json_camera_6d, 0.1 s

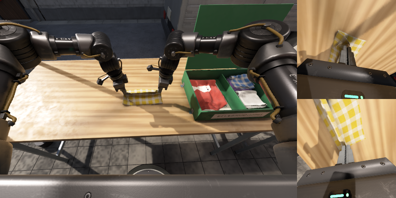R 67 -53 659, -13 56 82, 12 -81 57, 2. L -143 -45 654, 13 55 82, -21 -80 57, 2. Base. Head 0 52. Camera 1373, 0 -62 -79
{"right": {"position": [0.067, -0.053, 0.659], "rotation": [-0.983, -0.176, -0.041, 0.121, -0.810, 0.573], "gripper": 0.002}, "left": {"position": [-0.143, -0.045, 0.654], "rotation": [-0.970, 0.243, -0.009, -0.205, -0.798, 0.567], "gripper": 0.002}, "base": [0.000, 0.000, 0.000], "head": [0.000, 0.908]}

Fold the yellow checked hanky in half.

{"right": {"position": [0.066, -0.059, 0.683], "rotation": [-0.962, -0.270, 0.030, 0.238, -0.783, 0.575], "gripper": 0.000}, "left": {"position": [-0.145, -0.051, 0.678], "rotation": [-0.938, 0.338, -0.076, -0.320, -0.762, 0.564], "gripper": 0.002}, "base": [0.000, 0.000, 0.000], "head": [-0.001, 0.908]}
